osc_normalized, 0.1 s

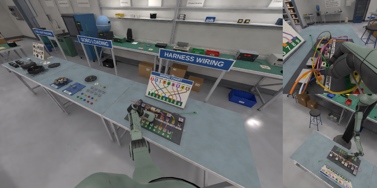R 583 399 843, 61 10 -78, 17 -99 0, 3, tips 17 40 149, 21 69 152, 8 54 76, -14 52 67. Base. Head 46 42. Camera 89 60 1660, 52 53 -67, 72 -70 0

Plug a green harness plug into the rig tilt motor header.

[-0.003, 0.004, 0.001, 0.000, 0.000, 0.000, 1.00, 0.001, 0.017, -0.003, 0.001, -0.016, -0.008, 0.000, 0.000, 0.000, 0.000, 0.000, 0.000, 0.000, 0.000, 0.000, 0.000, 0.000]
